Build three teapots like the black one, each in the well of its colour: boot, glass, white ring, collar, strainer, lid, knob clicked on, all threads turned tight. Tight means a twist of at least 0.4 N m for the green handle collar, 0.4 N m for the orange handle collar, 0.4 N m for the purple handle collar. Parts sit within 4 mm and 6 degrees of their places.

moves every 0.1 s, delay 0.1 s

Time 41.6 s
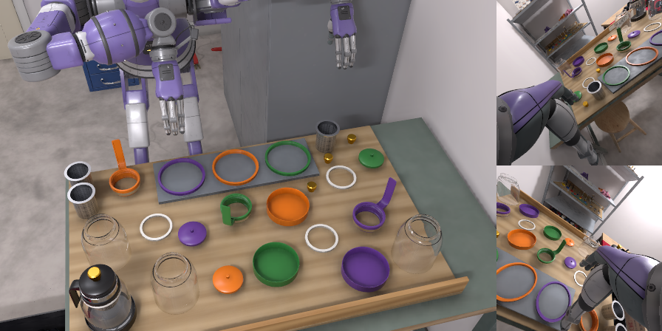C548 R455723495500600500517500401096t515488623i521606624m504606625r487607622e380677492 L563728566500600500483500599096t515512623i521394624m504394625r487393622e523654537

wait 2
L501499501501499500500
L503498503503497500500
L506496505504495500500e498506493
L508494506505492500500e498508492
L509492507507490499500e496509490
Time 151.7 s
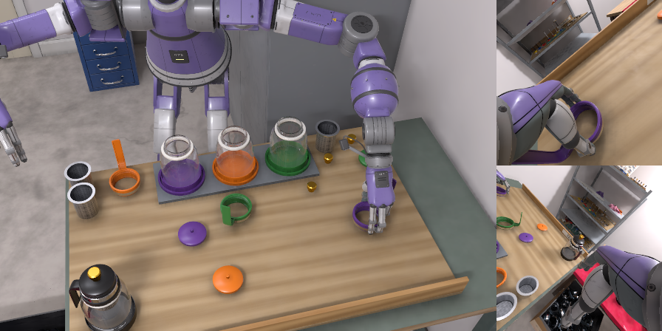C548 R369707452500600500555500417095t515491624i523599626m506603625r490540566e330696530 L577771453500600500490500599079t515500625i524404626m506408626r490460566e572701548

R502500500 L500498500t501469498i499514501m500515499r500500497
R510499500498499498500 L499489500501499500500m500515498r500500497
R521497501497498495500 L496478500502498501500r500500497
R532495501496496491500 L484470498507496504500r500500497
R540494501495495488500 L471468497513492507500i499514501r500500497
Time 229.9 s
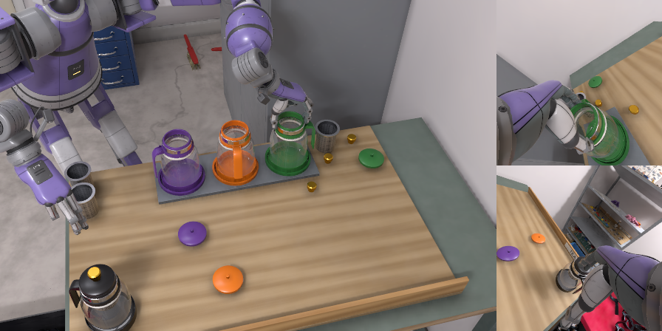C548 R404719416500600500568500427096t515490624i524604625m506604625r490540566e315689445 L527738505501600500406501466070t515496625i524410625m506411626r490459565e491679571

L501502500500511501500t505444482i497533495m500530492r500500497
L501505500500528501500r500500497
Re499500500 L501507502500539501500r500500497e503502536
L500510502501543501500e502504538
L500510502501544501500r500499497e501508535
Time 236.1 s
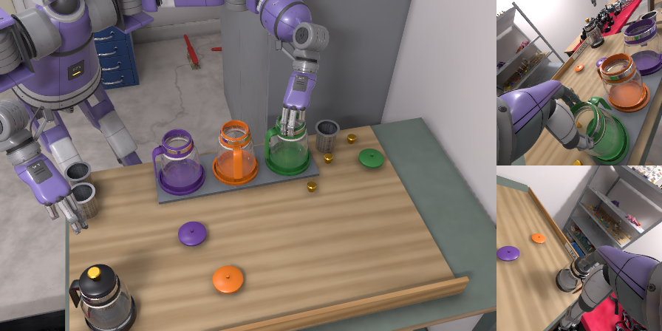C548 R404719416500600500568500427096t515490624i524604625m506604625r490540566e315689445 L528739505501600500527499596068t517493625i524409626m505410625r490460560e493690582

L500514500501527500500
L500516501501519501500t501443480i498531496r500499498
L500518501501513501500
L500518501502508500500
L500518502502504500500t498443481r500499499
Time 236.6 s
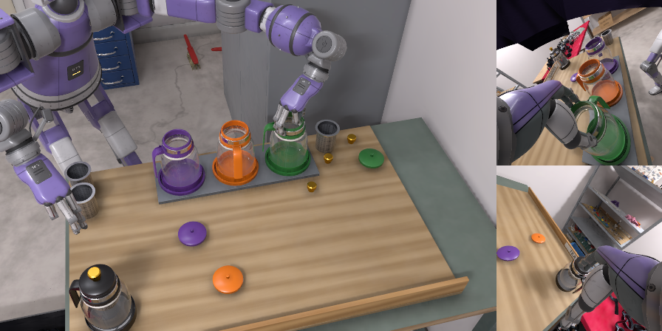C548 R404719416500600500568500427096t515490624i524604625m506604625r490540566e315689445 L528739505500600499571501570068t522493624i523409625m504411625r490458557e490691560

hold
hold
L501509502502495500500t497445483i500529497m502525495
L500502502502489501500t496453488i500525499m503521497e508497531
L500501502500492501500t496461493i500521500m502517498r500499499
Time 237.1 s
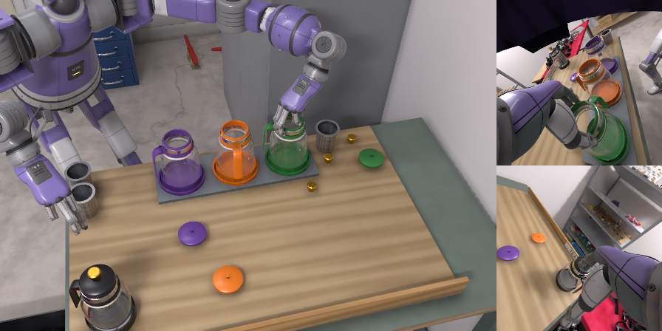C548 R404719416500600500568500427096t515490624i524604625m506604625r490540566e315689445 L528739505501600500572500570068t523493624i523409625m504412624r490457556e490691561

Lt498470496i499516500m501514499
L500501501t499478498i499512500m501510499
Lt500481499i499510500m500509499
Lt501483499i499509500m500507499r500500501
Lt502484500i499508501
L500500500t502485500i499507501m500506500
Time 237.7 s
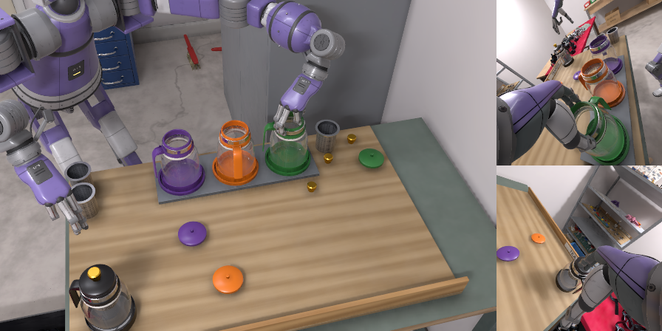C548 R404719416500600500568500427096t515490624i524604625m506604625r490540566e315689445 L528739505500600500567500575070t520495624i524409625m505410625r490456555e491690567

Lt502486500
Rt500502501i499499501 Lt501488500i499507500m500505500
Rt500507501i499494501m500495500 Lt500494500i499503500m500503500
Ri500495501 Lt499500500i501500500m500500499
Rt500504500i500499499m500495500 Lt500501500i500499500m500499500
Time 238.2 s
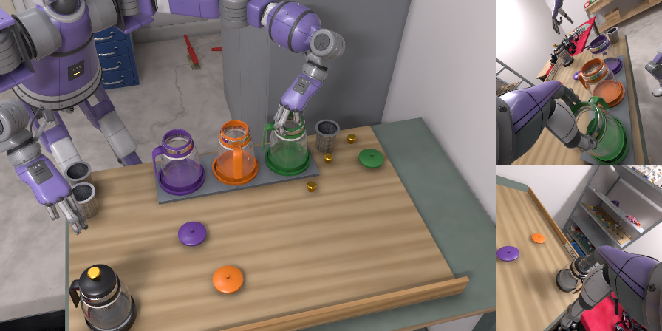C548 R404719416500600500568500427095t515492624i523601626m506602625r490540566e315689445 L528739505500600500567500575071t521495625i523408625m505410625r490456556e491690567

Ri500503498m500497500 Lt500501500i500498500m500498500
Ri500504498 Lt500502500i500498500m500498500
Ri501506498 Lt500503500i500497500m500497500
Rt500497499i501507498m500499500 Lt498508500i500493500m501493500r500502504
Rt500507501i500502499m500495500r500500499 Lt496507500i500495500r500503506
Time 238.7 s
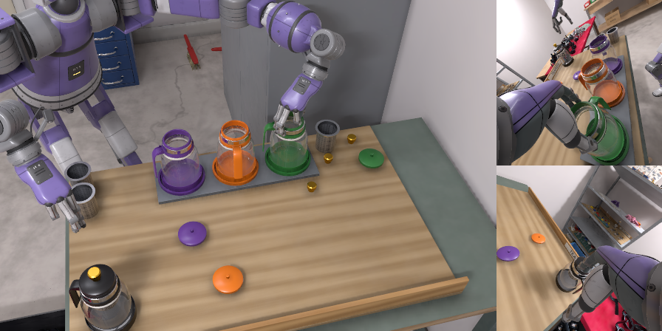C548 R404719416500600500568500427085t515497625i523595627m506597625r490540566e315689445 L528739505500600500567500575077t521498625i524405625m505407625r490456556e491690567

Rt500501500i500505498m500501500r501500500 Lt496504500i500499500r500503507
Ri500502499m500502500 Lt497501500r500501505
R498504507500496500500i501504498r500500501 L500494500500499500500t498500500r500500504
R496511518500489500500 L500483500500497500500
R493516527500481500500i500504498 L500477500500490500500
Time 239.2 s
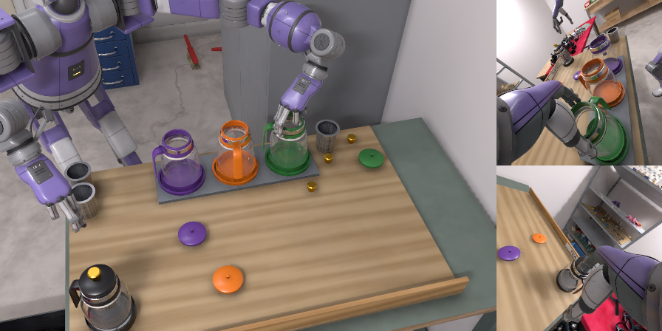C548 R404720417500600500570500429084t515497625i523595627m506597625r490540566e314689445 L528738505500600500566500575089t516505625i524401625m506401625r490459564e491690567

R492519533500475499500i500504498 L500477499500480500500
R492520534500472499500t500505501i500506498m500497500 L501480498500474500500
R492520533500470500500t500517501i500501500m500492500r500500497 L501483498500472500500e501489534
R492520532500470500500t501528500i500494501m500487499 L501485497500472500500e499487530
R492519531501471500500t500493499i501506498m500503500r500500501 L501487497500473500500
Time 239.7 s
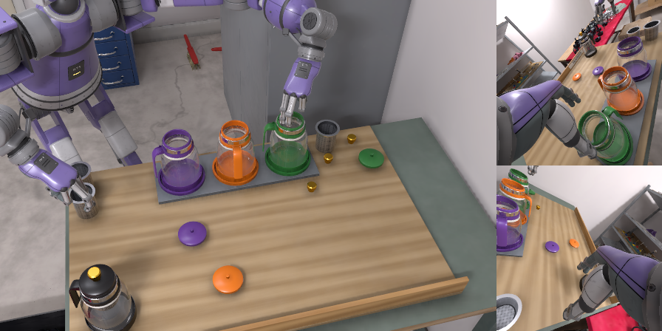C548 R400730434500600499595499468076t515503625i523596627m506594625r490540565e303692451 L529726504500600500534499594089t515505625i524401625m506401625r490459565e493684581

R492519531501471501500i501505498m500508500r500500502 L501486497500473500500
R493519531500471501500i500504498 L501485496499472500500
R492521532500471500500i500499499 L501488496499480500500
R492525534500471500500 L500495499500491500500
R493527528500476500500
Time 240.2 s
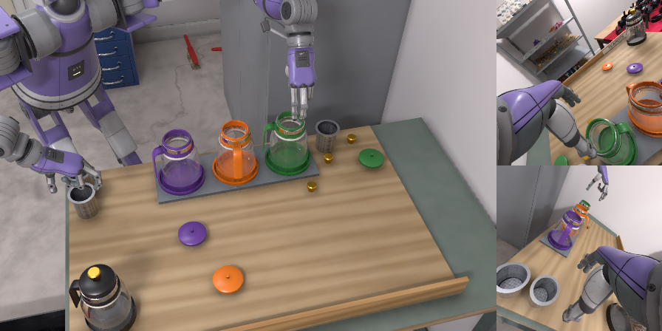C548 R396741452500600499597500522085t515497625i524597626m506597625r490540566e300693453 L529719502500600500487500599089t515505625i524401625m506401625r490459565e492679590

R496526519501484500500
R498519509501491500500
hold
hold
R500502500
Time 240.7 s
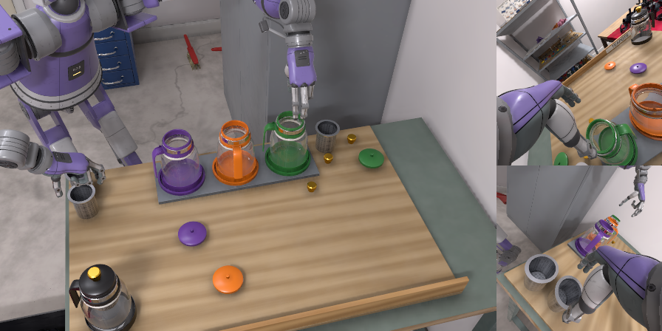C548 R394751460501600500588499548085t515497624i524597625m506597625r490540566e301696453 L529719502500600500485500599089t515505625i524401625m506401625r490459565e492678590

R499513500
R499524501500501501500
R499525500
R500519500
R500511500
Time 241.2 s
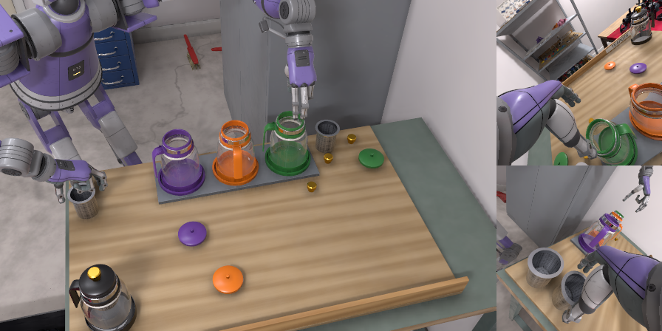C548 R393759461500600500588500547085t515497624i524597625m506597625r490540566e302698452 L529719502500600500485500599089t515505625i524401625m506401625r490459565e492678590

R500503500
hold
hold
Rt500505500i500494500m500495500
hold
Rt500504500i500495500m500495500
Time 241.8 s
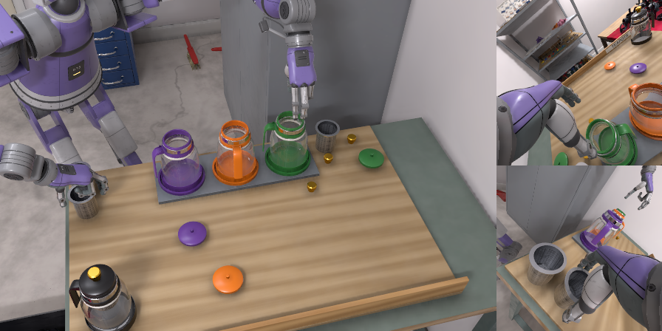C548 R393762461500600500588500547083t515498625i524595625m506596625r490540566e302698452 L529719502500600500485500599089t515505625i524401625m506401625r490459565e492678590

Rt500504500i500495500m500495500
Rt500504500i500494500m500495500
Rt500504500i500495500m500495500
Rt500504500i500495500m500495500
Rt500504500i500495500m500495500
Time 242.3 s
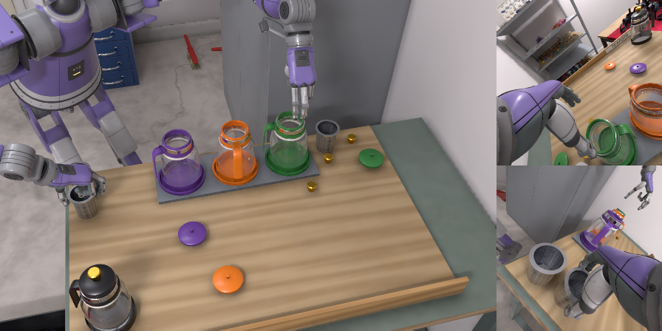C548 R393762461500600500588500547066t515505625i524586625m506587625r490540566e302698452 L529719502500600500485500599089t515505625i524401625m506401625r490459565e492678590

Rt500504500i500495500m500495500
Rt500504500i500495500m500495500
Rt500504500i500495500m500495500
Rt500499500i500499500m500495500
Rt500503500i500499500m500499500
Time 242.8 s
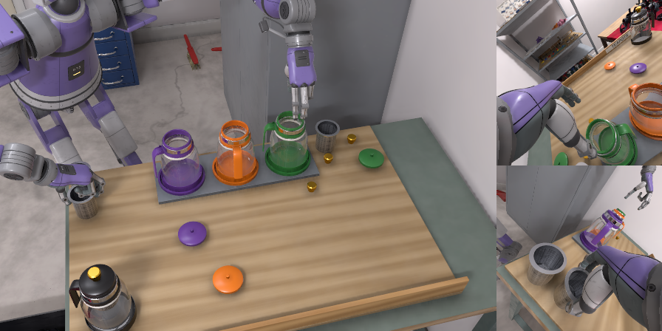C548 R393762461500600500588500547055t515510624i524579625m506580625r490540566e302698452 L529719502500600500485500599089t515505625i524401625m506401625r490459565e492678590

Rt500508500i500498500m500499500r500500498
R500494500i500497500r500500497
R501483501t500508499i499495499m500496499r500500497
R508472504m500495499r500500497
R519465509r500500497
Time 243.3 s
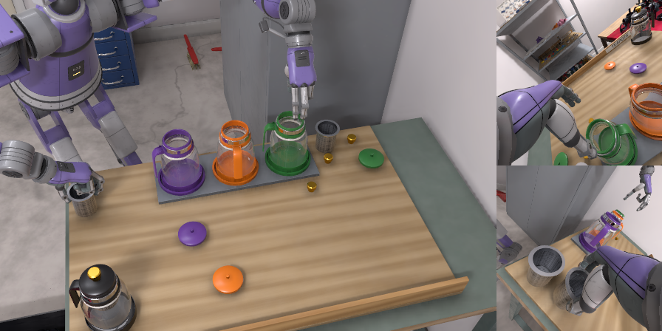C548 R393760461500600500588500547053t515511625i524579625m506580626r490540563e302697453 L529719502500600500485500599089t515505625i524401625m506401625r490459565e492678590

R530463514500499500500i500496500r500500497e526496484
R536465516
R539466518r500501498
R540467518
R540468518
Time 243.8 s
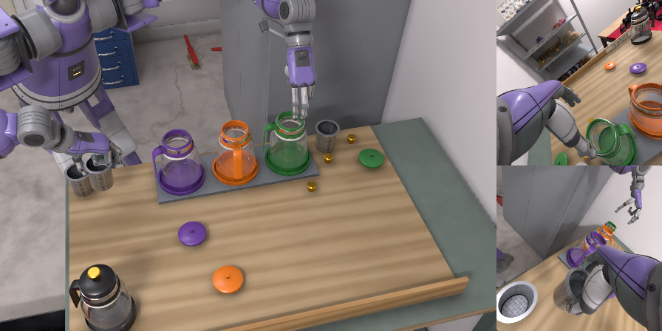C548 R410739468499600500588500547052t515511624i524578625m506579625r490541559e317696444 L529719502500600500485500599089t515505625i524401625m506401625r490459565e492678590

R540467519r500501499
R539468518
R540467518e550481497
R540467518
R540469519
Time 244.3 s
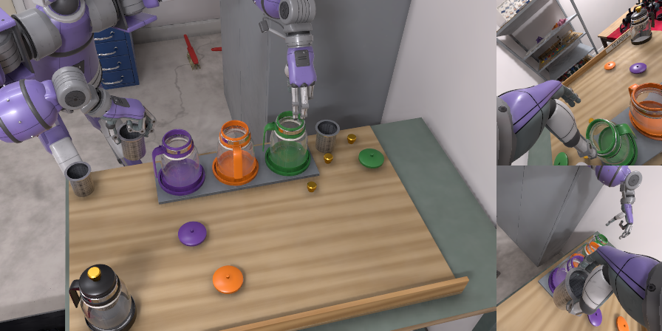C548 R431722478499600500588501547052t515511624i524578625m506579625r490542558e344690439 L529719502500600500485500599089t515505625i524401625m506401625r490459565e492678590

R540477519
R540490518
R531506514
R516518508e515505504
R506519502500499499500e502506500
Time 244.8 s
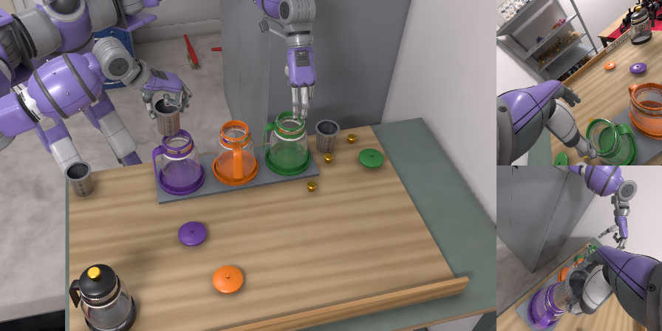C548 R452713487499600500588501547052t515511624i524578625m506579625r490542558e368684443 L529719502500600500485500599089t515505625i524401625m506401625r490459565e492678590

R501510500
hold
hold
hold
R500505499500500497500
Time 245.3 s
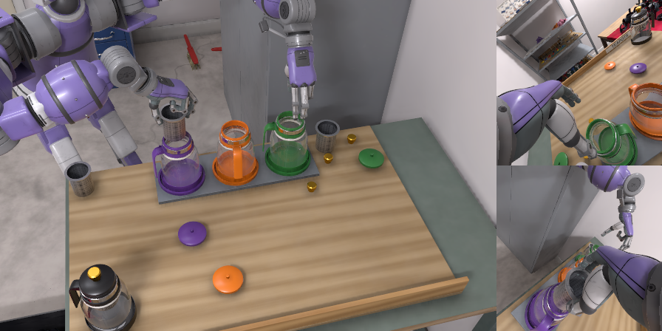C548 R454718488500600500588500548052t515511624i524578625m506579625r490542558e369685443 L529719502500600500485500599089t515505625i524401625m506401625r490459565e492678590

R500511499501500495500
R500515499t501507500
R500518500
R500519500
R500519500
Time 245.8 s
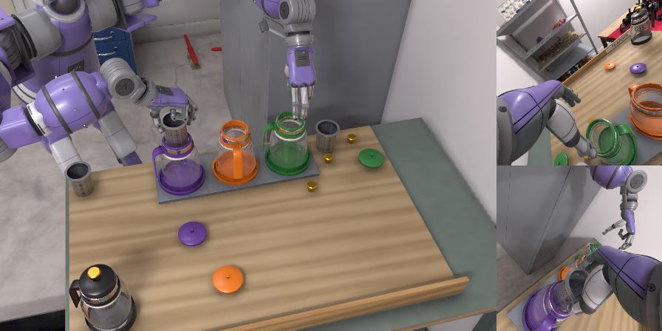C548 R454725488504600501588496548052t515511624i524578625m506579625r490542558e366690442 L529719502500600500485500599089t515505625i524401625m506401625r490459565e492678590

R500520500
R500518500
R500511500
hold
R500500500
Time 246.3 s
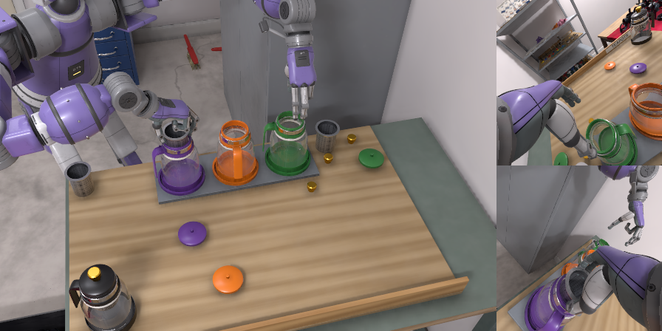C548 R454734488504600501588496548052t516511624i524578625m506579625r490542558e366695442 L529719502500600500485500599089t515505625i524401625m506401625r490459565e492678590

hold
Rt501506500i499497500m500497499 Lt500498500i500502500m501502501
Rt500502500i500499500m500499500 Lt500496501m501503501
R500500500t500499500i500501500m500501500 Lt500499500m500501500
Rt500499500i500501500m500501500 Lt500497500i500501500m500501500
Rt500498500i500502500m500502500 Lt499501499i500499500m500499500
Rt500498500i500503500m500503500 Li500499500
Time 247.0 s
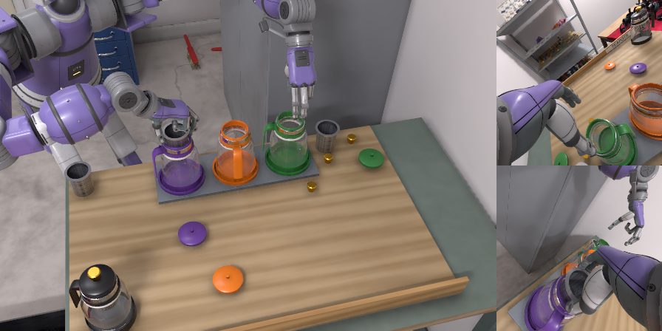C548 R454734488504600501588496548055t516510624i524579625m506580625r490542558e366695442 L529719502500600500485500599084t516502625i524404626m506403625r490459565e492678590

Rt500495500i500507500m500507500r500500501
Rt500490500i500512500m500512500r500499505
Rt500488500i500514500m500513500r500499505
Rm500509500r500499505
Rt500497500r500499504
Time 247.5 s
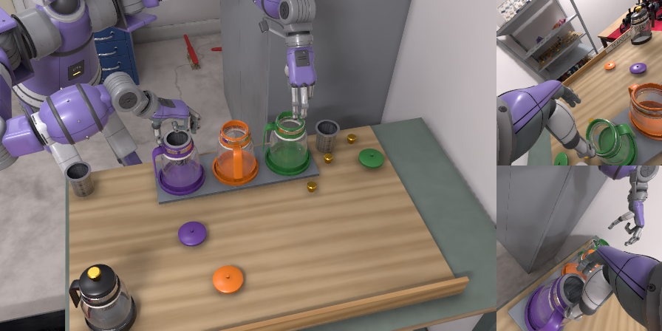C548 R454734488504600501588496548078t516499624i524593626m506593626r490541562e366695442 L529719502500600500485500599086t515503624i524403625m506403626r490459565e492678590

hold
R500498500 L502501501500499500500
R499488499500501500500 L509508505500491500500
R497479495500502500500 L516516510500482500500
R488478482499505500500e482486495 L519520513500475500500
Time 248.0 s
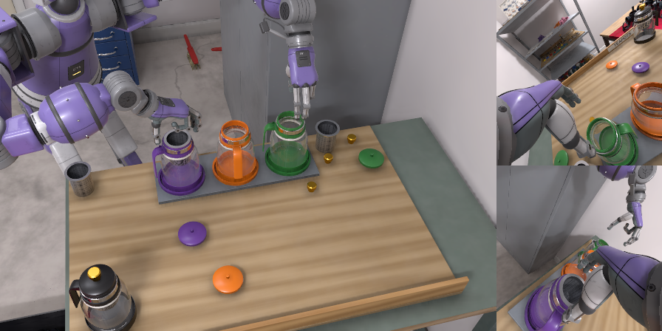C548 R454732488504600501588496548086t515496624i524597625m506597626r490540566e365694442 L531720503500600500480500598086t515503624i524403625m506403626r490459565e492679591

R478482468500508501500e468488493 L520521514500471500500e498499510
R471488459500510501500e459494493 L518519513500471500500e499497507
R469493455500512501500e458496496 L518517512500470500500
R469496455500513501500 L518518512500470500500
R469496455500514501500 L519519512500470499500
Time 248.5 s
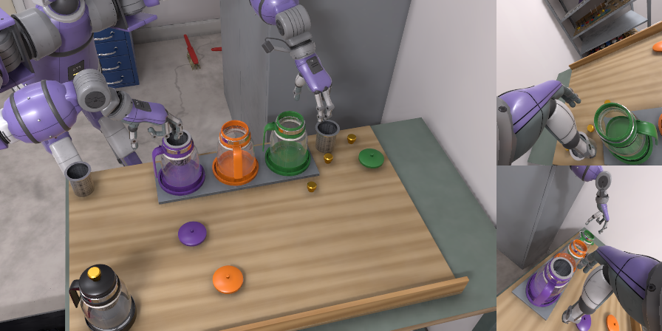C548 R442723471504600500594497533086t515496624i524597625m506597626r490540566e349689439 L541731510499600501434499575086t515503624i524403625m506403626r490459565e491679595

R469497455500514501500 L518519512500470499500
R470496455500514501500 L518519512500470500500
R470496455500514501500 L519522513500470500500
R470497457500513501500 L519525512500472500500e503506482
R470497456500513501500e473496507 L515526509500478499500e501506481
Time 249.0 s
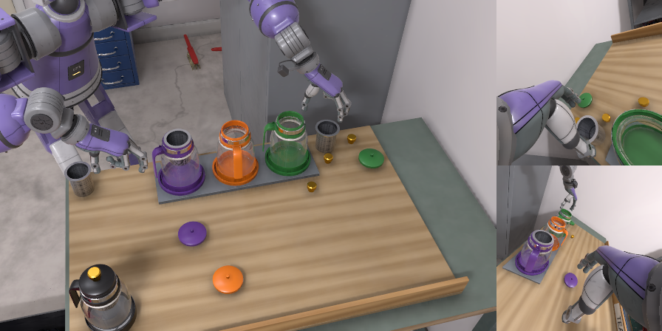C548 R425721446502600499600498507086t515496624i524597625m506597626r490540566e328690441 L551742517499600500404499528086t515503624i524403625m506403626r490459565e492681590

R470496455500513501500 L509524506500484499500
R471495457500512501500 L504514503
R472497459500511501500 L501506502500498500500
R477498467500508501500 L500500500
R484498477500505501500
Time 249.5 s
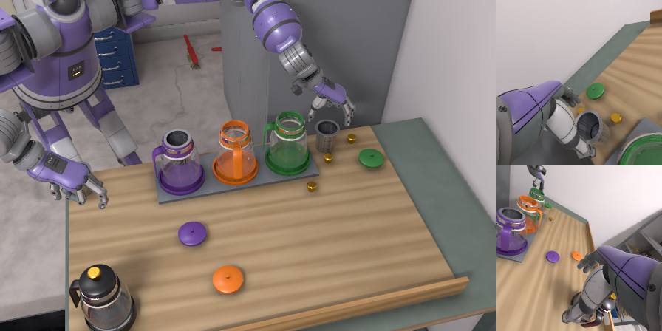C548 R409719422501600500599499484086t515496624i524597625m506597626r490540566e316689445 L556751520500600500400500503086t515503624i524403625m506403626r490459566e493684584

R491499487
hold
hold
hold
hold
L500513500500499500500
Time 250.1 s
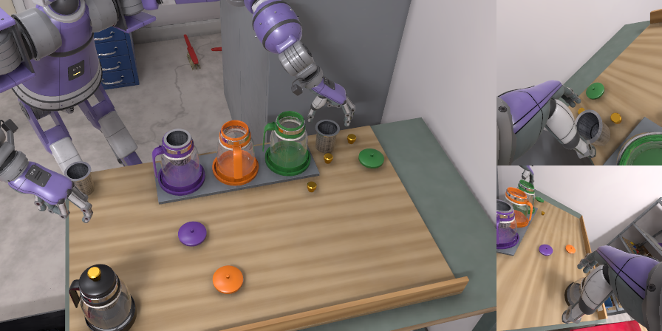C548 R404719416500600500598500480086t515496624i524597625m506597626r490540566e314689446 L556751520500600500400500504086t515503624i524403625m506403626r490459566e493684584

L500525500
L500526500
L500520500
L500511500
hold
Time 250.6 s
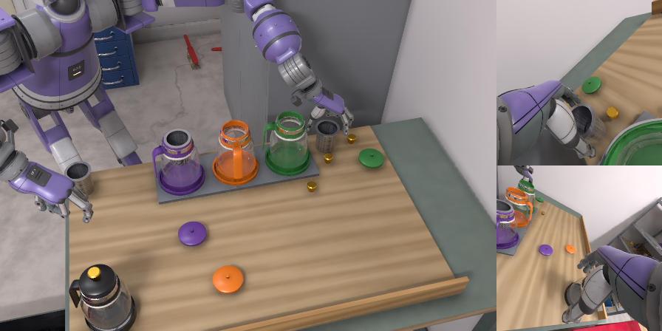C548 R404719416500600500598500480086t515496624i524597625m506597626r490540566e314689446 L556761520500600500400500503086t515503624i524403625m506403626r490459566e493688582

L500500500
hold
Lt500496500i500502500m500502500
Lt500494500i500505500m500504500
Lt500494500m500504500
Lt500494500i500504500m500505500
Lt500494500i500505500m500504500
Lt500494500m500505500
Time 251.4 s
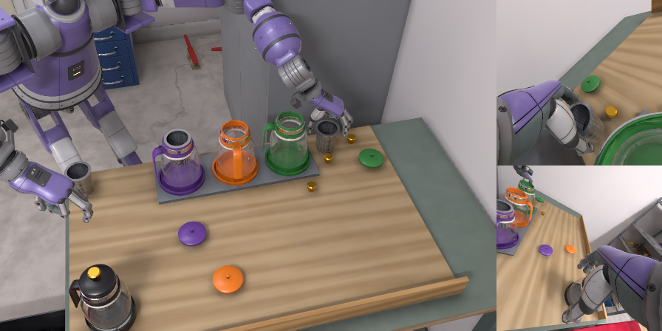C548 R404719416500600500598500480086t515496624i524597625m506597626r490540566e314689446 L556762520500600500400500503074t515496624i524408625m506407626r490459566e493689582

Lt500495500i500504500m500505500
Lt500495500i500505500m500505500
Lt500495500m500505500
Li500505500m500505500
Lt500496500i500505500m500505500
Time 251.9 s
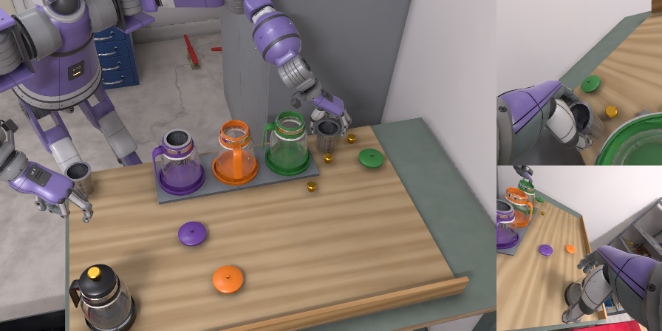C548 R404719416500600500598500480086t515496624i524597625m506597626r490540566e314689446 L556762520500600500400500503058t515488624i524415625m506415626r490459566e493689582

Lt500501500i500505500m500505500
Lt500499500i500501500m500501500
Lt500494500i500501500m500502499r500500499
L500499500t501491500i500501500r500500497
L500490500i500503499m500503499
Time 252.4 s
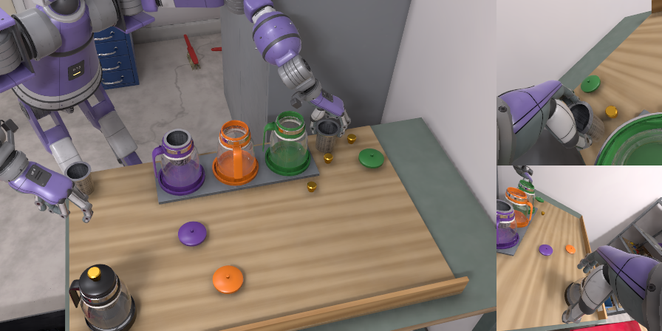C548 R404719416500600500598500480086t515496624i524597625m506597626r490540566e314689446 L556762520500600500400500503054t515488624i524419626m506419626r490459565e493689582

L500479500m500504499r500500497e500488502
L499468499i499504500r500500497
L498460499
L497454498r500500497
L495453498500501500500
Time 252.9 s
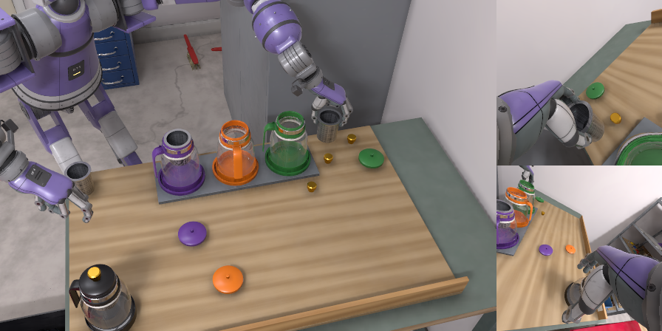C548 R404719416500600500598500480086t515496624i524597625m506597626r490540566e314689446 L556751520500600500400500503053t515486625i524418625m506419625r490459561e493683584

L492453496500502500500e497480504
L489454494501502500500t500493499i500504500r500499499e496479501
L483456490501503500500e495479501
L477462487500504500500
R500500500 L470472484500506501500
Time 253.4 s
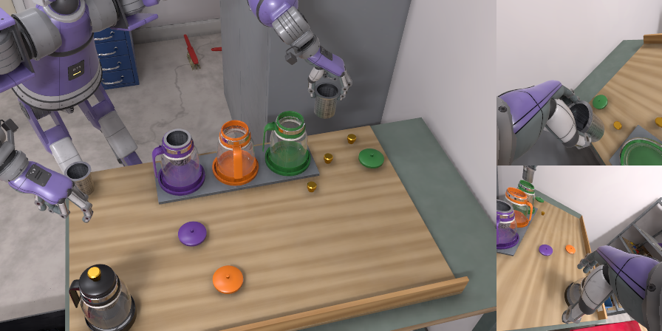C548 R404718416500600500598500480086t515496624i524597625m506597626r490540566e314689446 L551726518500600500400500505052t515486624i524418625m506419625r490459558e491672587

L464481481500507501500
L463490480500507500500
L466498481500506500500
L475507487500504501500e499497496
L485512492500503501500
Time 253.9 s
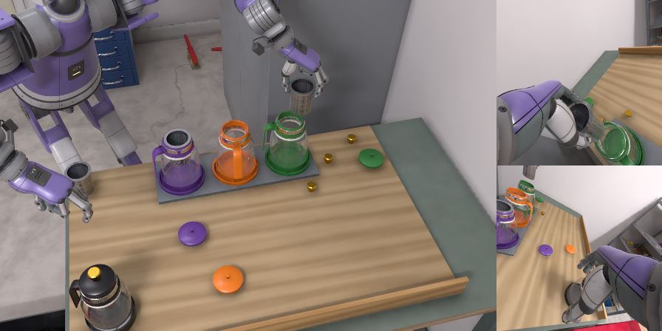C548 R404718416500600500598500480086t515496624i524597625m506597626r490540566e314689446 L531715507500600500402500518052t515486624i524418625m506419625r490458558e490668586

L494509496
L498504499
hold
hold
L500505500501500499500
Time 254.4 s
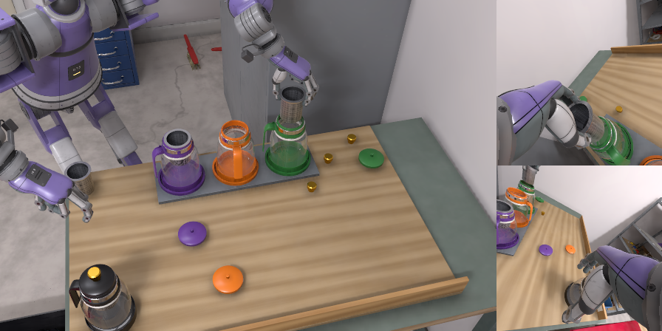C548 R404718416500600500598500480086t515496624i524597625m506597626r490540566e314689446 L527718505500600500402500520052t515486624i524418625m506419625r490458558e490668585

L499510500501500498500
L499515500
L500518500
L500520500
L500520500
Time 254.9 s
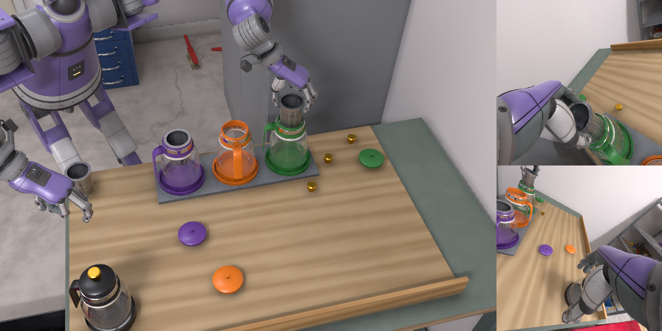C548 R404718416500600500598500480086t515496624i524597625m506597626r490540566e314689446 L527725505501600501402501520052t515486624i524418625m506419625r490458558e490670585

L500520500
L500518500e501504498
L500511501
hold
hold
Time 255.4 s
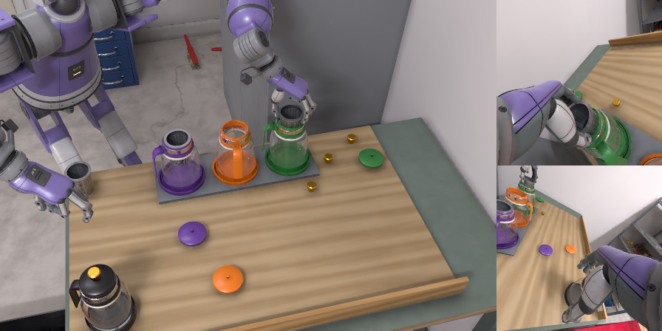C548 R404718416500600500598500480086t515496624i524597625m506597626r490540566e314689446 L527734505501600501402501520052t515486624i524418625m506419625r490458558e491674584

hold
Lt500497500i500502500m500502500
Lt499500500i500501500m500501500
Lt500501500i500499500m500499500
Lt500501500i500498500m500498500
Lt500502500i500497500m500497500
Lt500503500i500497500m500497500
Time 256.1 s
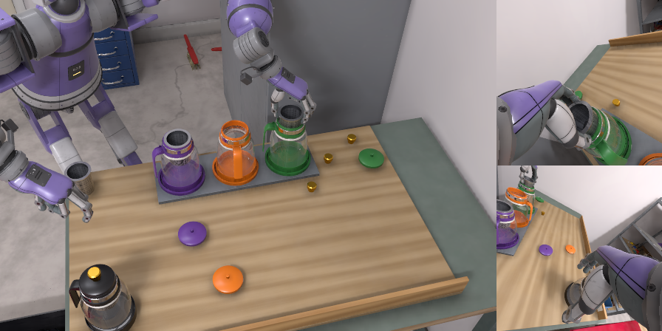C548 R404718416500600500598500480086t515496624i524597625m506597626r490540566e314689446 L527734505501600501402501520055t515488624i524417625m506417625r490458558e491674585

Lt500509500i500492500m500492500r500501503
Lt500513500i500488500m500487500r500501505
Lt500512500r500501506
Lm500495500r500501505
hold
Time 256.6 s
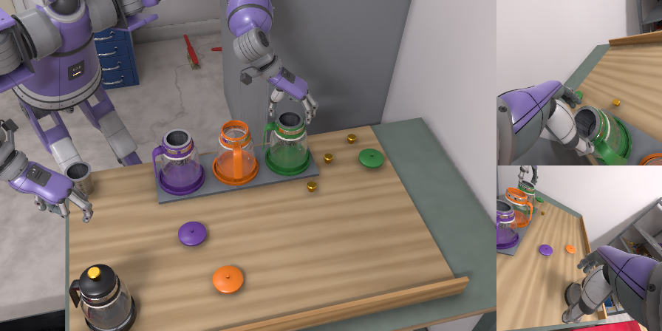C548 R404718416500600500598500480086t515496624i524597625m506597626r490540566e314689445 L527734505501600501402501520082t515501624i524404626m506404625r490459563e491674585

hold
L500495500
L500487500
L501478498
L503472496
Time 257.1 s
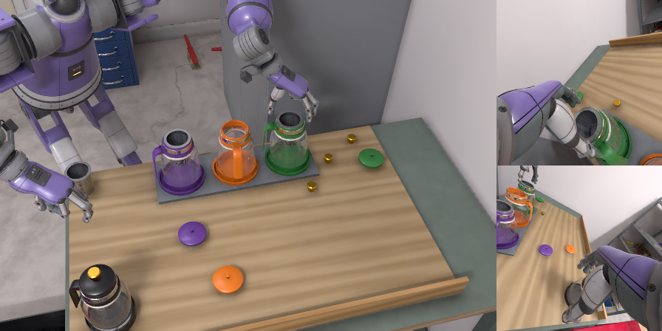C548 R404718416500600500598500480086t515496624i524597625m506597626r490540566e314689445 L527732505501600501402501521086t515504624i524403625m506403625r490460566e491673585

L504473494500499501500
L505478493499499501500
L504486494e498493494
L502494497e498494497
hold
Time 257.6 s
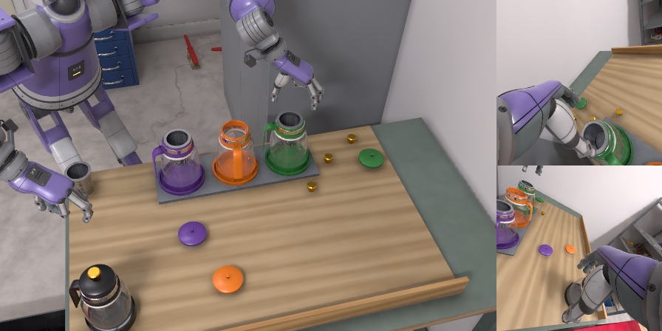C548 R404718416500600500598500480086t515496624i524597625m506597626r490540566e314689446 L529719502500600500402500520086t515504624i524403625m506403625r490460566e490669582

hold
hold
B500501499
B500503495
B501507490
B502511486
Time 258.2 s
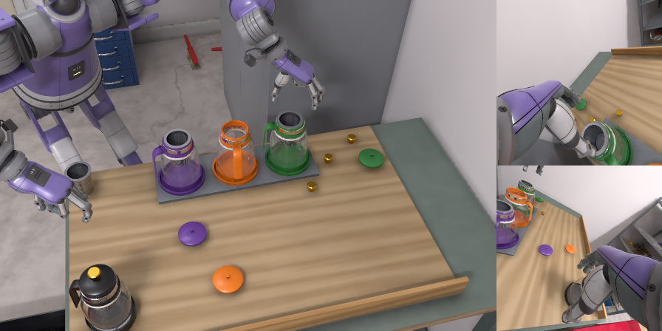C548 R403718416500600500598500479086t515496624i524597625m506597626r490540566e314689446 L529718502501600500402501520086t515504624i524403625m506403625r490460566e490668582

B503515481
B503518476
B503521471
B504525467
B504527464
